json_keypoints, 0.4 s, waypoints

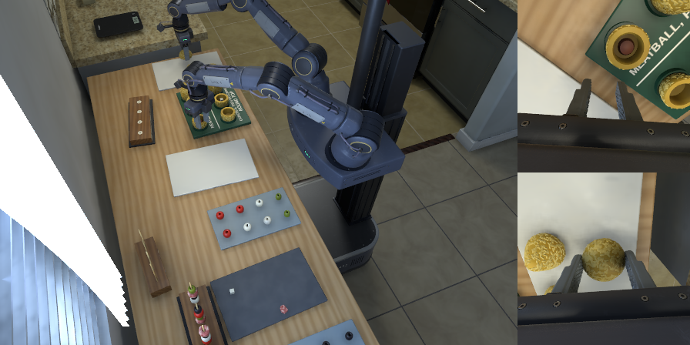R 447 -653 64, 0 0 -100, -2 -100 0, 55. L 506 -182 86, 0 0 -100, -85 -52 0, 32. Base. Camera 721 953 1191, -23 -58 -78, -93 37 0
{"right": {"points": [446.8, -653.5, 184.1, 448.1, -616.0, 64.1, 446.7, -690.9, 64.1]}, "left": {"points": [506.1, -181.7, 205.6, 483.9, -195.1, 85.5, 528.8, -167.9, 85.6]}, "base": [0.0, 0.0, 0.000]}

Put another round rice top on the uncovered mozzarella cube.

{"right": {"points": [430.8, -568.7, 233.0, 432.2, -531.8, 113.0, 430.8, -605.5, 113.0]}, "left": {"points": [503.8, -29.9, 214.9, 482.3, -41.4, 94.9, 524.8, -18.2, 94.9]}, "base": [0.0, -0.2, 0.000]}
